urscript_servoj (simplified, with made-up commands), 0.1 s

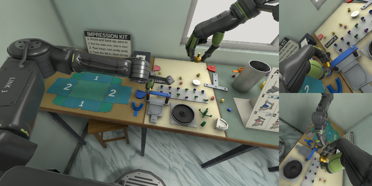R joints 108 40 -88 83 127 -77 -43, 493 -121 313, 0 0 -100, 5 100 0, 17, tips 14 29 125, 24 61 126, 5 61 126, -10 43 56, -22 42 51. L joints 92 27 -103 107 50 -69 82, 506 37 102, 1 1 -100, -99 16 -1, 16, tips 15 -32 124, 24 -63 125, 6 -65 125, -10 -43 55, -22 -42 51. Torso joints 446. Base. Camera 100 12 560, 63 11 -77, 17 -98 0
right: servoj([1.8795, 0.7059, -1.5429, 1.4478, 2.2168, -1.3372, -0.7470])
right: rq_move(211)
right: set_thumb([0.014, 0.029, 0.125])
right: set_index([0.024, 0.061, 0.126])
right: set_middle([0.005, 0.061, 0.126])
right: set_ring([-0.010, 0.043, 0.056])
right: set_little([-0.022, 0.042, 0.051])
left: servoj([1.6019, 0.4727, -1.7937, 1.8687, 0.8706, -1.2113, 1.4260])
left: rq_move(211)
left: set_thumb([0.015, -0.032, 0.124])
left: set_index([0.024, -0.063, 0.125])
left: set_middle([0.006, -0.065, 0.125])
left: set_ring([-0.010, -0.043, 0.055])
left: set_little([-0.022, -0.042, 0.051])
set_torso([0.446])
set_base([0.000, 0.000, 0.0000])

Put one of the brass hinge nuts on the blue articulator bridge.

right: rq_move(250)
right: set_thumb([0.016, 0.041, 0.122])
right: set_index([0.022, 0.054, 0.124])
right: set_middle([0.005, 0.056, 0.124])
right: set_ring([-0.011, 0.042, 0.056])
left: servoj([1.5931, 0.4723, -1.7970, 1.8669, 0.8593, -1.2081, 1.4296])
left: rq_move(250)
left: set_thumb([0.016, -0.045, 0.121])
left: set_index([0.023, -0.057, 0.124])
left: set_middle([0.006, -0.059, 0.122])
left: set_ring([-0.010, -0.044, 0.055])
left: set_little([-0.021, -0.041, 0.052])
set_base([0.000, 0.000, 0.0002])
